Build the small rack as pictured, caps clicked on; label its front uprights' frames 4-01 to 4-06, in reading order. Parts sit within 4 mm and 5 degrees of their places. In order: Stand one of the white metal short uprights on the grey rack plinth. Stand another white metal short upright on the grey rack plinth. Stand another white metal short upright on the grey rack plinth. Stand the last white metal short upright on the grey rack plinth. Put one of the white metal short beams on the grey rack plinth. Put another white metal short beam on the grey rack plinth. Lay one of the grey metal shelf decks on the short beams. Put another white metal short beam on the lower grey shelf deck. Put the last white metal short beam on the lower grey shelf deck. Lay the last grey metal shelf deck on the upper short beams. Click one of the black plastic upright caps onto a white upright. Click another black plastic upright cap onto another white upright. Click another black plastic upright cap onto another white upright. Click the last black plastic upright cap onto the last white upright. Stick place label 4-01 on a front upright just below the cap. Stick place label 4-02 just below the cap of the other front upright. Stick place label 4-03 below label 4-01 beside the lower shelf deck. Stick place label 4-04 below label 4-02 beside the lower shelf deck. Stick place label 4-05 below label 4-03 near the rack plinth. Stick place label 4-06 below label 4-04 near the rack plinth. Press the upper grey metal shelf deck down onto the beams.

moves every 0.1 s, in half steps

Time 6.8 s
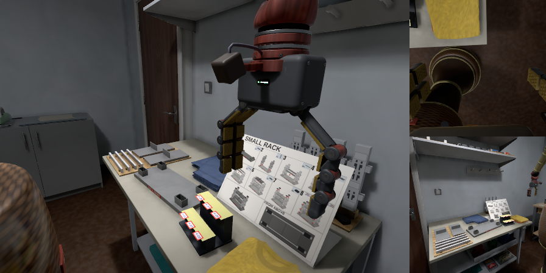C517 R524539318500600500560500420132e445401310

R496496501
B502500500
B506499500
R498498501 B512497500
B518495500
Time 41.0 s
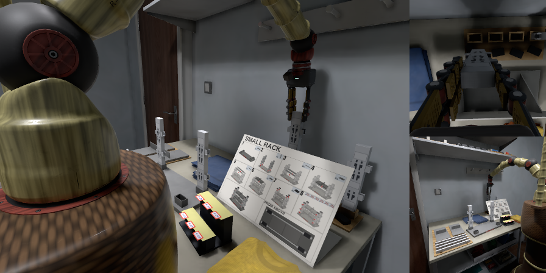C517 R593538460512599508561499421041e511432386

R409488555
R409488553
R408488551502498499500
R405488550
R404490546501498502500
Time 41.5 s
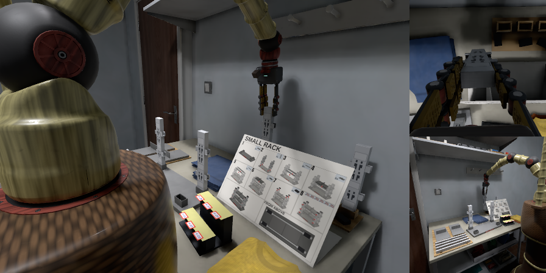C517 R567537475512599509562499422041e498427391

R403492542
R401494537
R399496531500498500500
R395498522
R393502512501498502500
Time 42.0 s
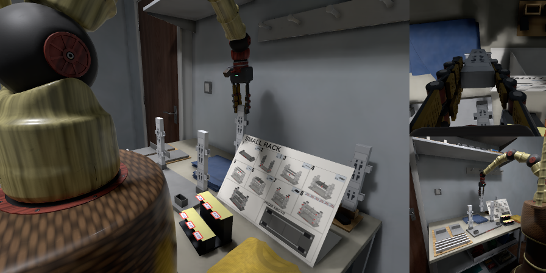C517 R540537485512599508563499423041e485422395

R393502504501498502500
R392502497501498502500
R392502495501498502500
R392500495499498503500
R392500497498498501500
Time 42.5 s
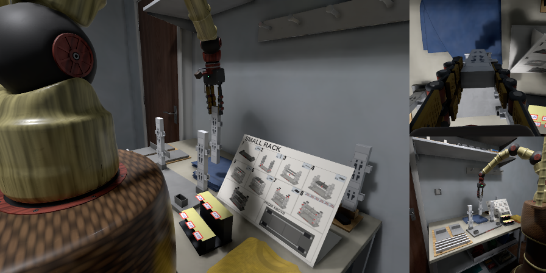C517 R510539486511599509565500424041e471416393

R393500499
R393500499501498502500
R392498497
R392494497501498502500
R392494497
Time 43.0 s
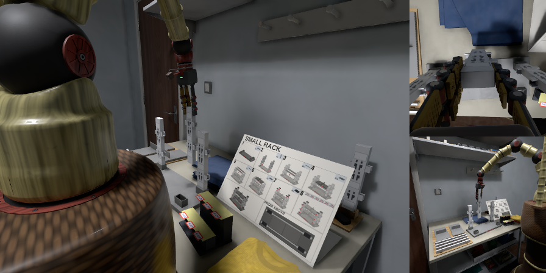C517 R481540486511599509566500425041e458413392

R393496499
R391496500498498501500
R391496500
R394496501501498502500
R393496499
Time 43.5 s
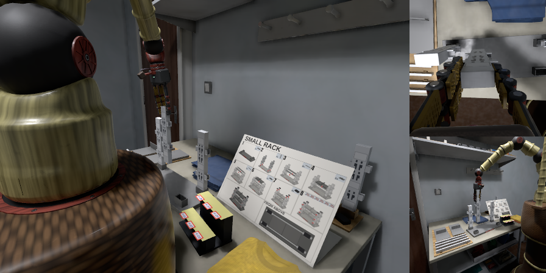C517 R451540487511599509567499426041e445412392

R392496497
R395498498
R400504501501498502500
R423520501
R452532498
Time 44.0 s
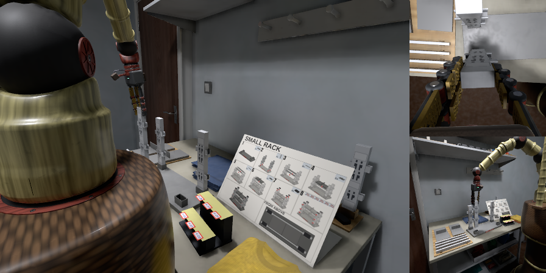C517 R425542488511599509568500426041e433415394

R481526494
R497504497
hold
hold
hold
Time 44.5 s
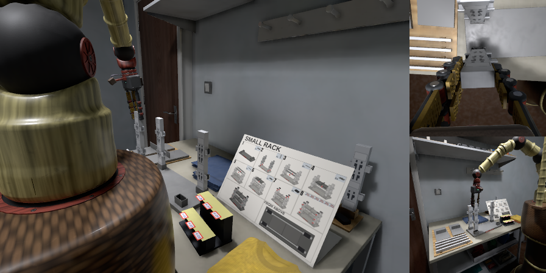C517 R422546487510599509568500426041e432416396

hold
R497494497
hold
hold
hold
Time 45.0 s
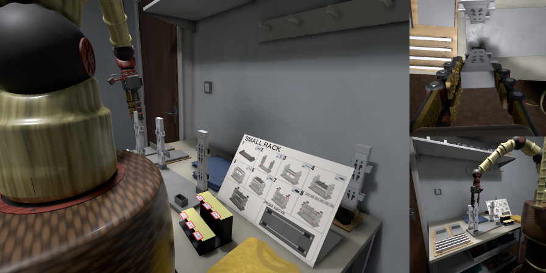C517 R422546487510599509568500426041e432416396

R502504495
R504512494
R502516495
R500514496
R500518496
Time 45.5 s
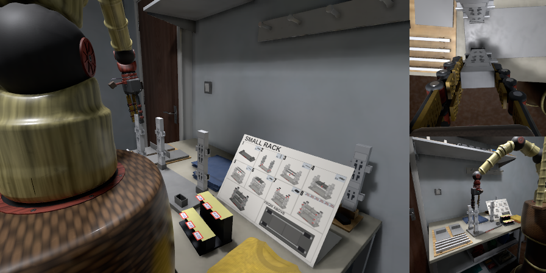C517 R423550487510599509568500426041e432418397

R500522496
R500526496
R499526496
R499516496
hold
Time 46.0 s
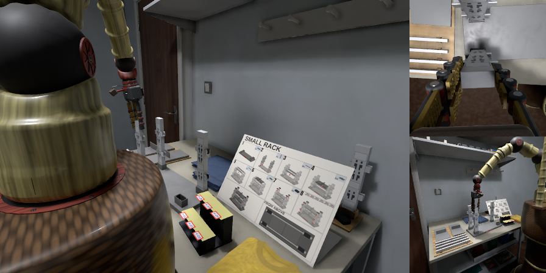C517 R422557487510599509568500426041e431422400

hold
hold
hold
hold
R501494497
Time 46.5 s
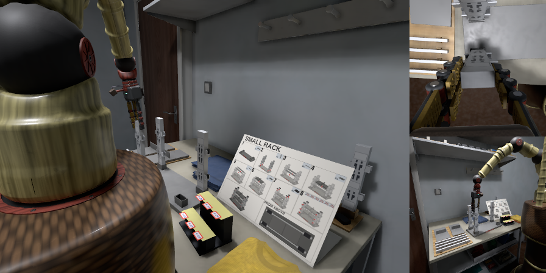C517 R422557487510599509568500426041e431422400

hold
hold
hold
hold
hold
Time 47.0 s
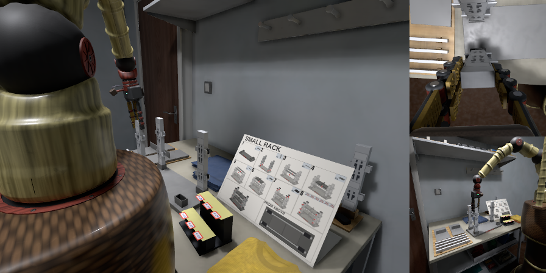C517 R423557487510599509568500426041e432421400

hold
hold
hold
R500496496499500498525
hold
hold
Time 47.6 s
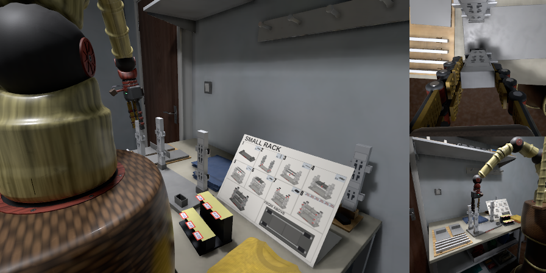C517 R423557487510599509568500426041e431422400

hold
hold
R499496496500500500500
hold
hold
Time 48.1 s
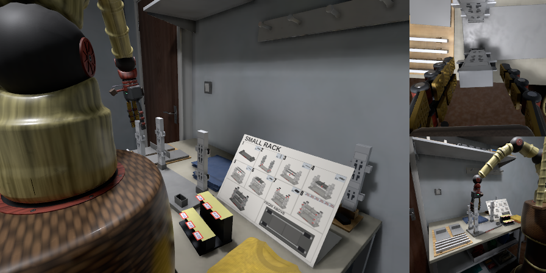C517 R423557487510599509568500426067e431421400

R499492498
R499468498
R502440495
R524428489
R551432481
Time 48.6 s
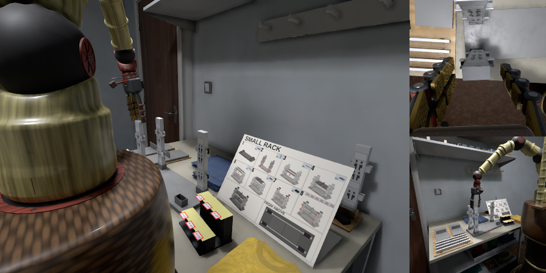C517 R424547487510599510568500427067e433416395

R578452473500502500500
R594470472
R603484468
R603486468499502498500
R603486466
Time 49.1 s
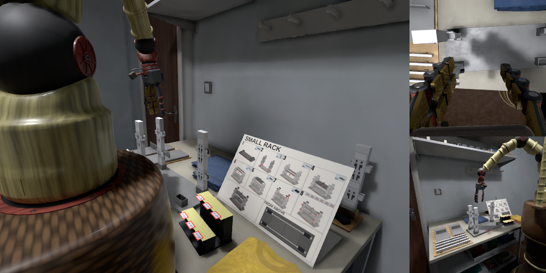C517 R450540480510599510567501426067e445409387

R602486464499502498500
R603486466
R603486466499502498500
R603488466
R605490466499502498500
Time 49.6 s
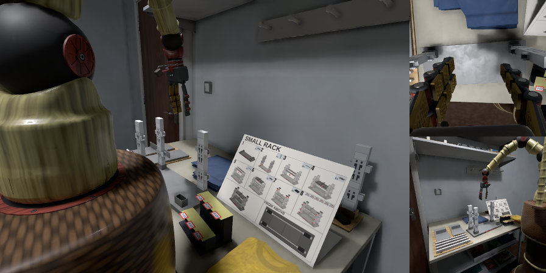C517 R478537471510599509566500425066e456406381

R605490466499502498500
R602490464
R602490464499502498500
R602492464
R604492464
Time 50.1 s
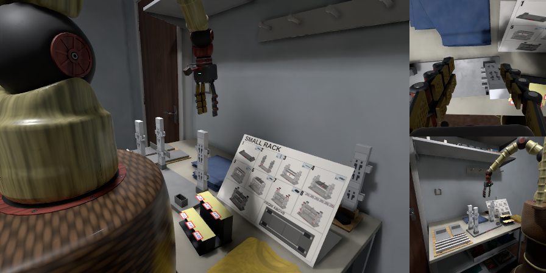C517 R507535462510599509565500424066e467405377

R604494464499502498500
R604494464
R601496462
R602494464
R602494464501502497500
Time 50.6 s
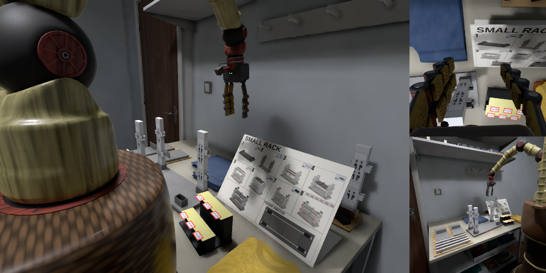C517 R535535454510599509564500423067e479407375

R601496462
R601496462499502498500
R603498462
R604498464
R602498464499502498500
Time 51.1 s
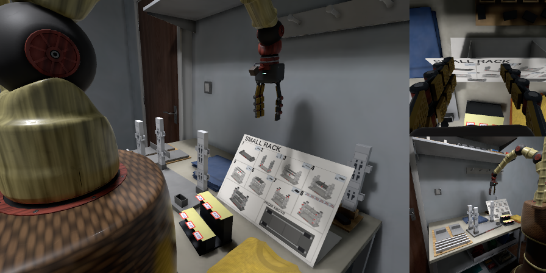C517 R564535444510599509563500423067e493412373

R601498462
R601500462
R601500462501502497500
R601502462
R604502464
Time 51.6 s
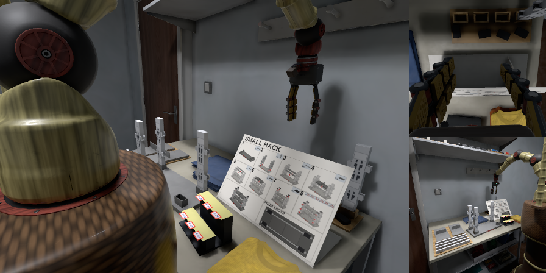C517 R592536435511599509562500422066e508421372

R601504462500502500500
R601504462
R601504462501502497500
R601504462
R601506462
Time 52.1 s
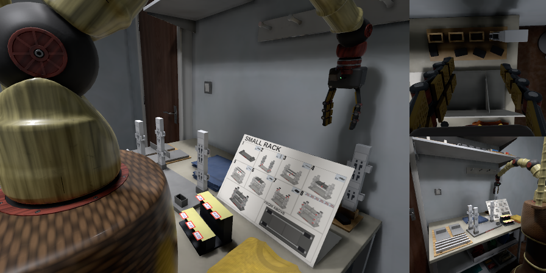C517 R620538426510599509561501421066e526436370

R598514464499502498500
R575532472
R549548482
R522534490
R501508497
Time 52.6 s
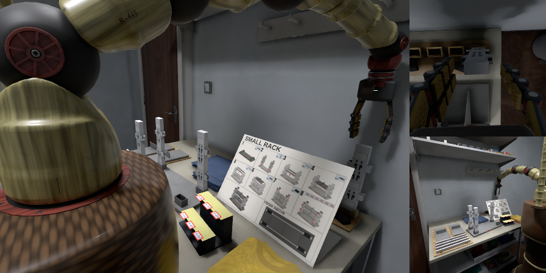C517 R639547420510599508560501420066e538454369

hold
hold
hold
hold
R498502501
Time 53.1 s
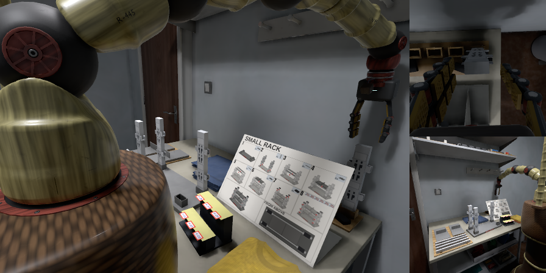C517 R639546420511599508560500420066e538454369

R496500501
R494498502
hold
hold
hold
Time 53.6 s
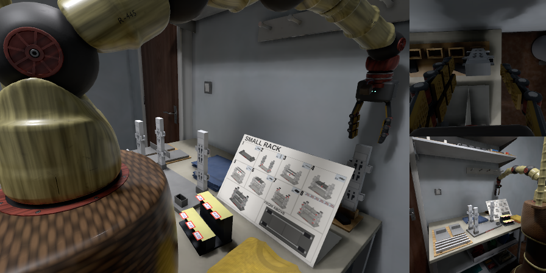C517 R639547420511599508560500420067e538454369

R495516498
R494536496
R494544496
R497536499502502499500
R496534500
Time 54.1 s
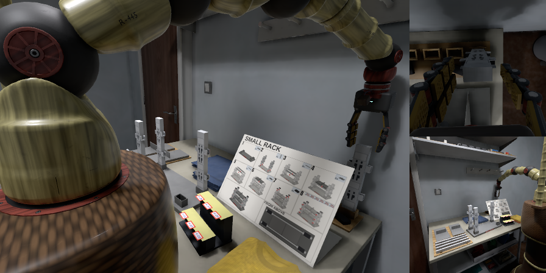C517 R638556420511599508560500420067e539457370

R495532498
R495518498
hold
hold
R497494499499500498464
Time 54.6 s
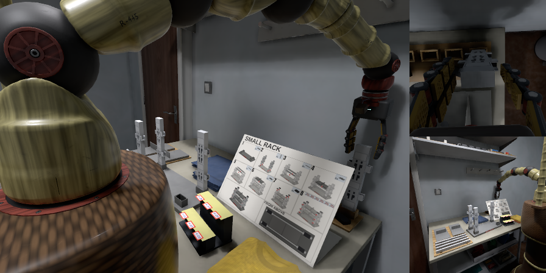C517 R638561420511599509560501420067e540459370

R497496499
hold
hold
hold
hold
